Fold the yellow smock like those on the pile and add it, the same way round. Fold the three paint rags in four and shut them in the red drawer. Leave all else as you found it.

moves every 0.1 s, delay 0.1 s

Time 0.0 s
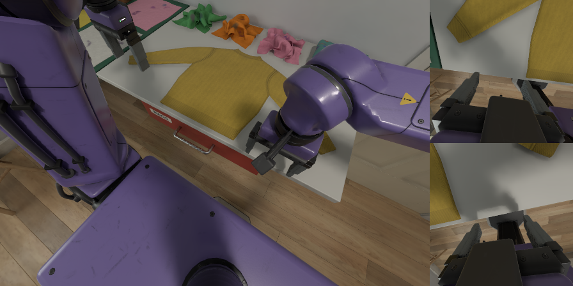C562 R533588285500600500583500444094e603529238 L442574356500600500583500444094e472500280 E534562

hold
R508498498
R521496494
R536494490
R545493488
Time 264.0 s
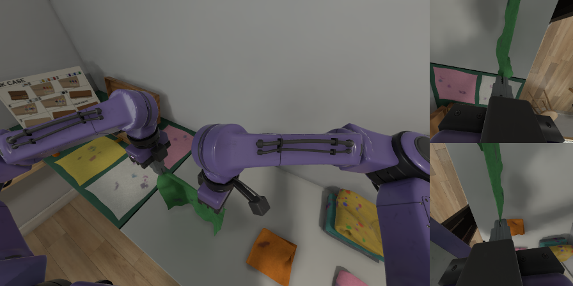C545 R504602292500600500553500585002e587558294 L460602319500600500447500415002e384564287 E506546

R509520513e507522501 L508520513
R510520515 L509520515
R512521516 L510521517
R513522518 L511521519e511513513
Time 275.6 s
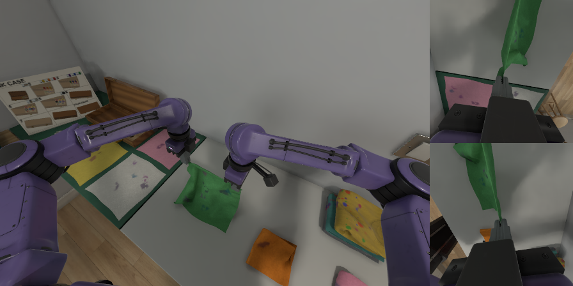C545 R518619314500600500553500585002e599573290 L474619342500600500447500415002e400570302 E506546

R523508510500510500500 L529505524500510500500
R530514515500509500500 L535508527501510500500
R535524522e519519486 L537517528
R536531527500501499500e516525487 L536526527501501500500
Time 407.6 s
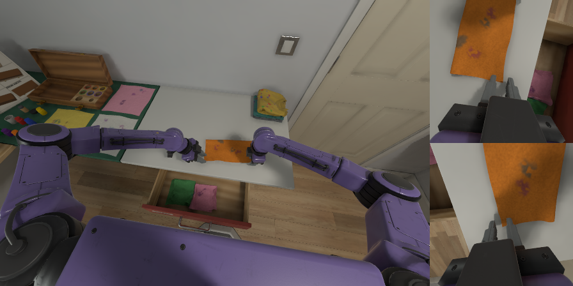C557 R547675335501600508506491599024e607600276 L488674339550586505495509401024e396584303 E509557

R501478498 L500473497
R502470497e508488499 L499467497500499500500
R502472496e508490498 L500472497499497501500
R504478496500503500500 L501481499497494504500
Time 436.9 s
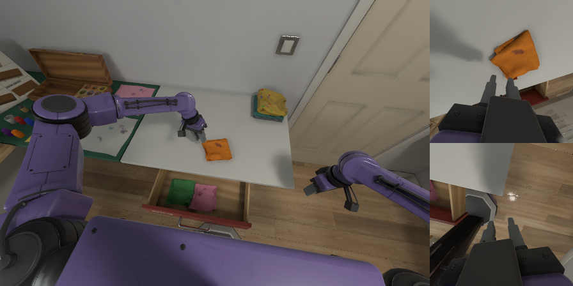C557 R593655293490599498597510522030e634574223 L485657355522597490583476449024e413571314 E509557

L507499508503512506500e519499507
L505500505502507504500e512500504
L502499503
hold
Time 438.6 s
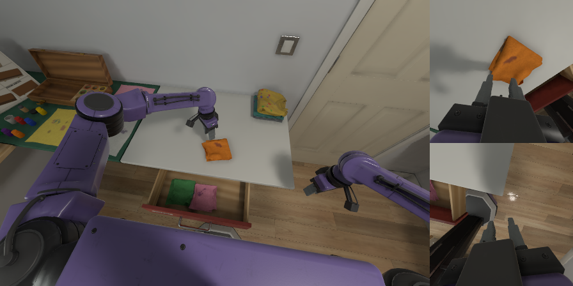C557 R593655293490599498597510522030e634574223 L495658362506599491549489413037e430574319 E509557

L511510505503522501505
L510511504503522501500
L507513503502521501500
L507516503502515501500
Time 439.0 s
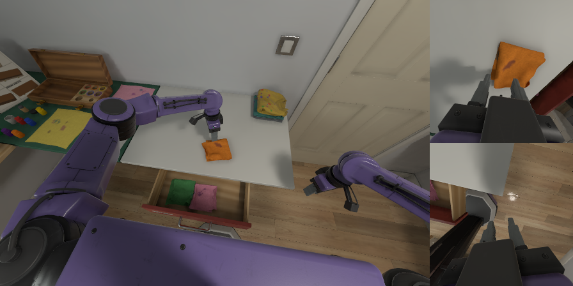C557 R593655293490599498597510522030e634574223 L500662364502600493520492402046e436578319 E509557

L506519503
L505522501
L504523501
L502523500
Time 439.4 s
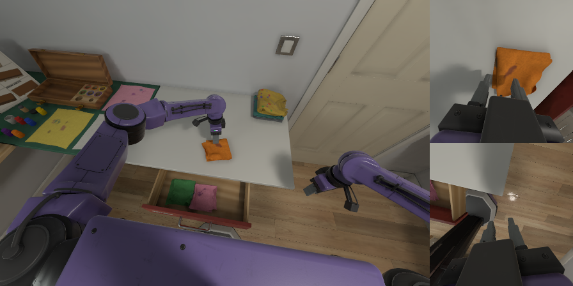C557 R593655293490599498597510522030e634574223 L502669365500600494510494401046e442582319 E509557

L501521501e505515495
L500518500
L500515500
L500510500
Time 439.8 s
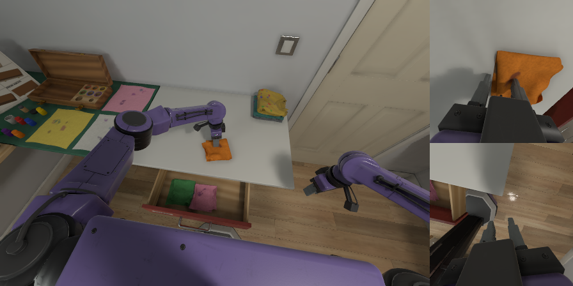C557 R593655293490599498597510522030e634574223 L502677365500600494510494401046e445588317 E509557

hold
L500502498
L500502497499500500493
L500502497
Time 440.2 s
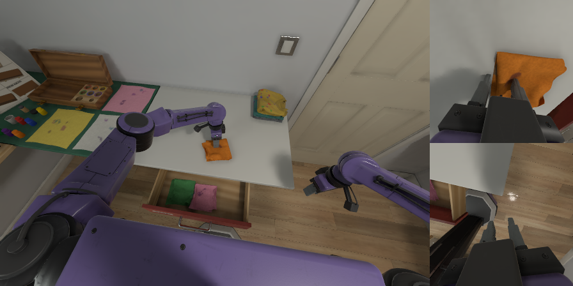C557 R593655293490599498597510522030e634574223 L502678365501600494510494401046e446589317 E509557

L500502496498500499495
L500502496498500499492
L500502496497500500492
L500502496497500500500
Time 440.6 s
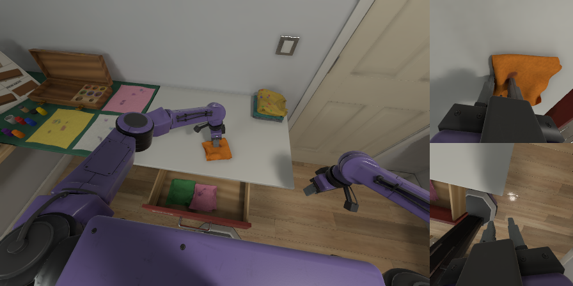C557 R593655293490599498597510522030e634574223 L503678364502600492510492401027e445589317 E509557

L500502496497500500496
L500502495497500499500
L500502495497500500493
L500503494496500500500
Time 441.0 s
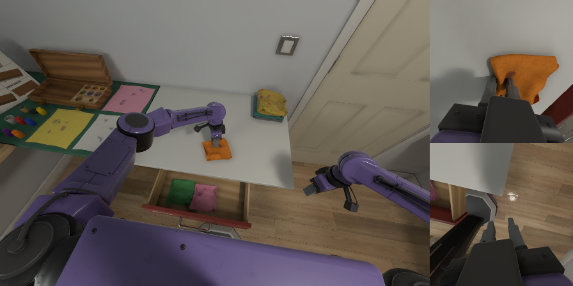C557 R593655293490599498597510522030e634574223 L503678363502599489510489401018e446589317 E509557

L500503496496500500495
L500503495495500499500
L500503495496500499495
L500503495496500500500
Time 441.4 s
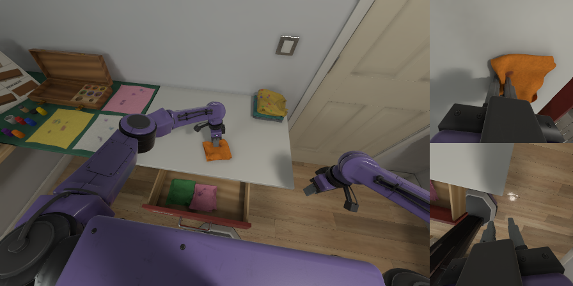C557 R593655293490599498597510522030e634574223 L503678362502599484510484402010e447590317 E509557

L500503497497500500495
L500503498498500500495
hold
hold
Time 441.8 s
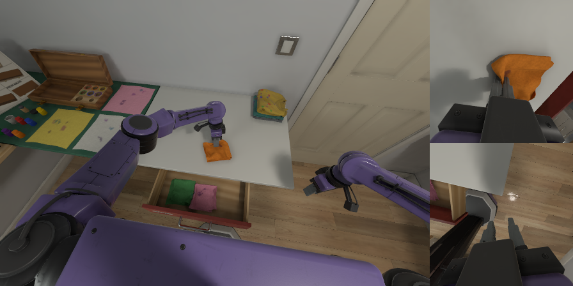C557 R593655293490599498597510522030e634574223 L503678361502598481510481402006e448591317 E509557

hold
hold
L499505499
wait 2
L499503499
L499502500
L499501500
L499499500
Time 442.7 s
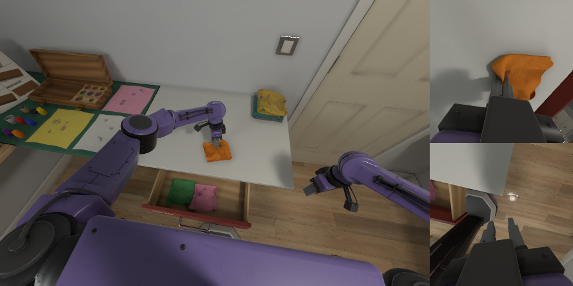C557 R593655293490599498597510522030e634574223 L503678361502598481510481402006e448591317 E509557

L499494498499500500500
L499488497
L500482496498500500500
L500478495497500500500
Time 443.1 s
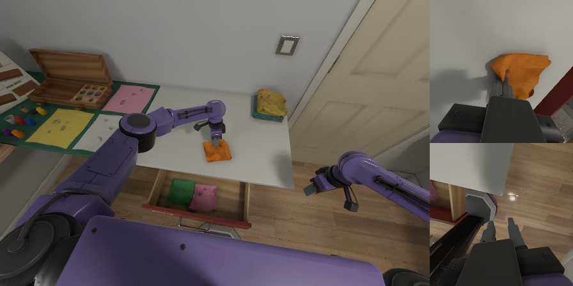C557 R593655293490599498597510522030e634574223 L503676360502598480510480402005e447589317 E509557

L500476493496500500500
L500476492496500499500e490491503
L501479492
L501482493497500500500
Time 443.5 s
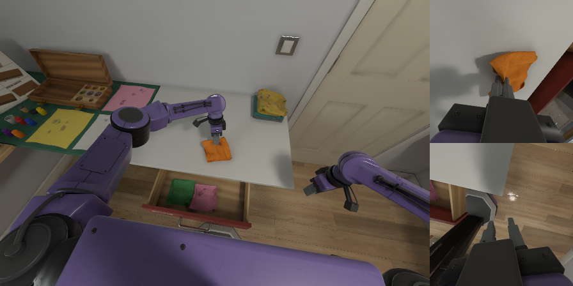C557 R593655293490599498597510522030e634574223 L503667358502597477510477403005e443585318 E509557

L501489496498500500500
hold
hold
hold
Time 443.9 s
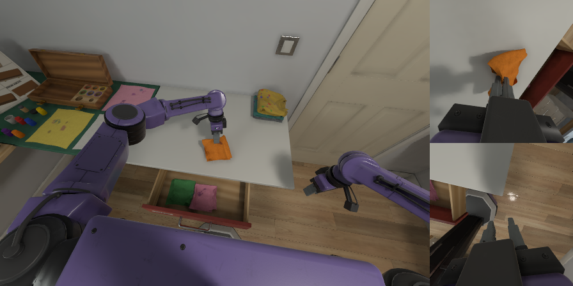C557 R593655293490599498597510522030e634574223 L503663357503597474510474404005e442583319 E509557

hold
hold
hold
hold
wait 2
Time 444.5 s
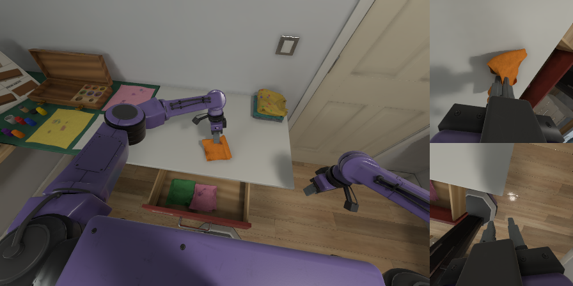C557 R593655293490599498597510522030e634574223 L503663357503597474510474404006e442583319 E509557

hold
hold
hold
hold
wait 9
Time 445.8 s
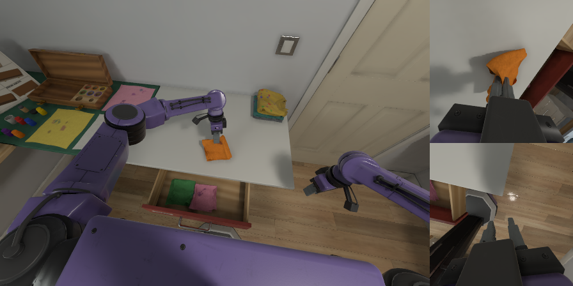C557 R593655293490599498597510522030e634574223 L503663357503597474510474404006e442583319 E509557

hold
hold
hold
hold
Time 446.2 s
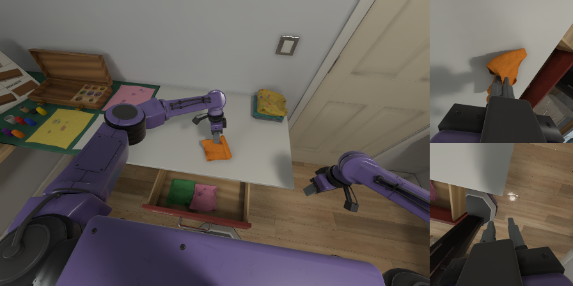C557 R593655293490599498597510522030e634574223 L503663357503597474510474404006e442583319 E509557

hold
hold
hold
hold
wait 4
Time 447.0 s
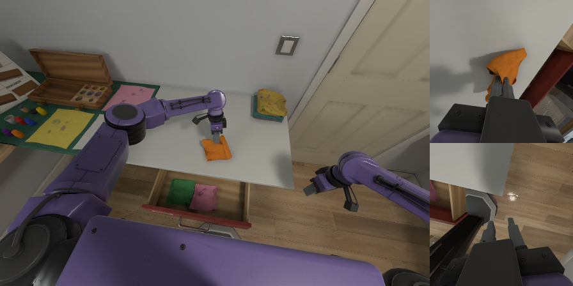C557 R593655293490599498597510522030e634574223 L503663357503597474510474404006e442583319 E509557

hold
hold
L499499499
hold
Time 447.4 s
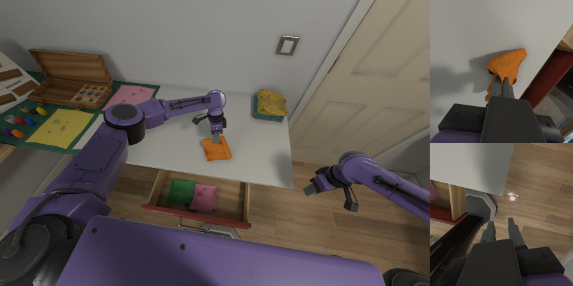C557 R593655293490599498597510522030e634574223 L503663357503597475510474404006e442583319 E509557

hold
hold
hold
hold
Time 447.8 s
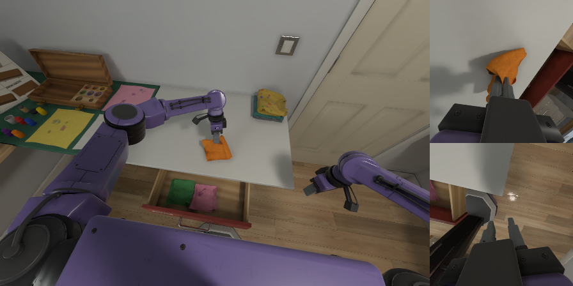C557 R593655293490599498597510522030e634574223 L503663356503597474510474404006e442582319 E509557

hold
hold
hold
hold
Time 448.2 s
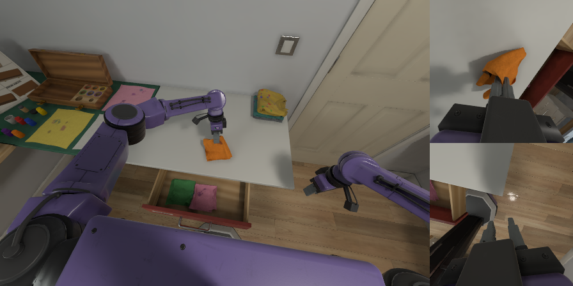C557 R593655293490599498597510522030e634574223 L503663356503597474510474404006e442582319 E509557

hold
hold
hold
hold
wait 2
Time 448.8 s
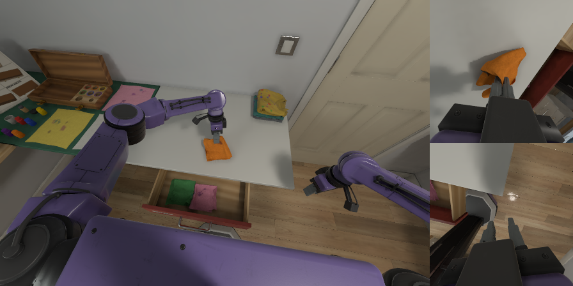C557 R593655293490599498597510522030e634574223 L503663356503597474510474404006e442582319 E509557

hold
hold
hold
hold
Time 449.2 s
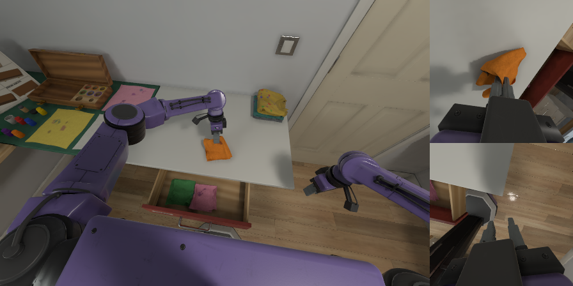C557 R593655293490599498597510522030e634574223 L503663356503597474510474404006e442582319 E509557

hold
hold
hold
hold
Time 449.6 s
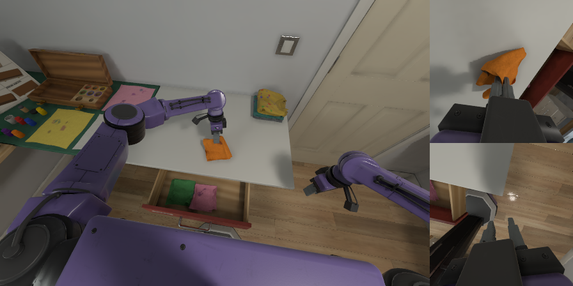C557 R593655293490599498597510522030e634574223 L503663357503597474510474404006e441582319 E509557

hold
hold
hold
hold
hold
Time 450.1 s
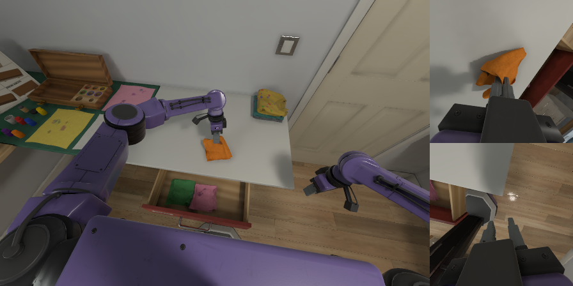C557 R593655293490599498597510522030e634574223 L503663356503597474510474404006e442582319 E509557

hold
hold
hold
hold
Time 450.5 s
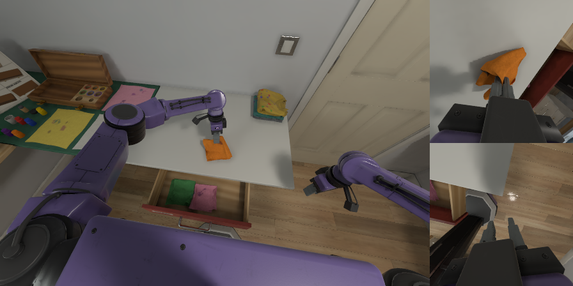C557 R593655293490599498597510522030e634574223 L503663356503597474510474404006e442582319 E509557

hold
hold
hold
hold
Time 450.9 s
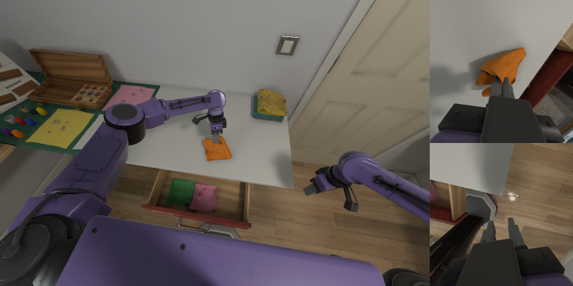C557 R593655293490599498597510522030e634574223 L503663356503597474510474404006e442582319 E509557

L500500500
hold
hold
hold
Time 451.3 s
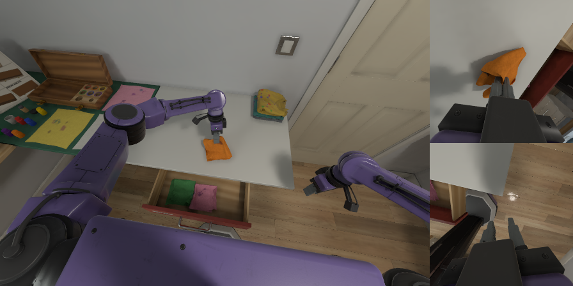C557 R593655293490599498597510522030e634574223 L503663356503597474510474404006e442582319 E509557

hold
hold
hold
hold
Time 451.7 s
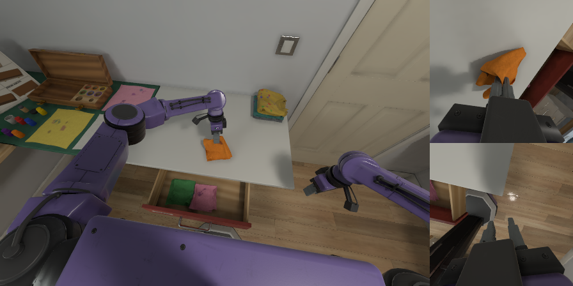C557 R593655293490599498597510522030e634574223 L503663356503597474510474404006e442583319 E509557

hold
hold
hold
hold
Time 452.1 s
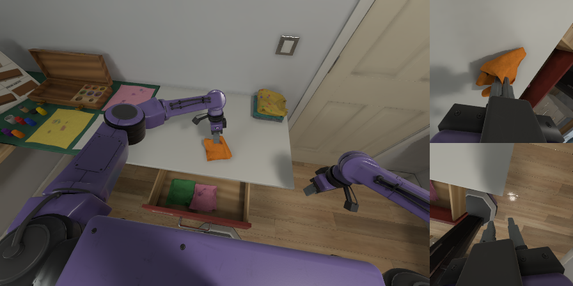C557 R593655293490599498597510522030e634574223 L503663356503597474510474404006e442583319 E509557

hold
hold
hold
hold
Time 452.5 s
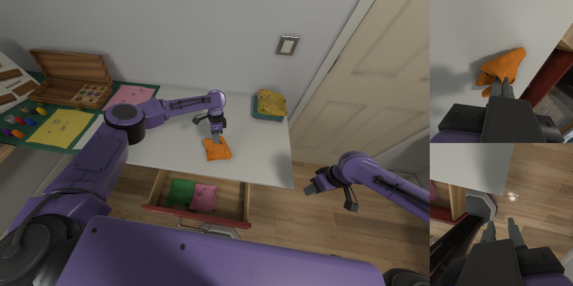C557 R593655293490599498597510522030e634574223 L503663356503597474510474404006e442583319 E509557

hold
hold
hold
hold
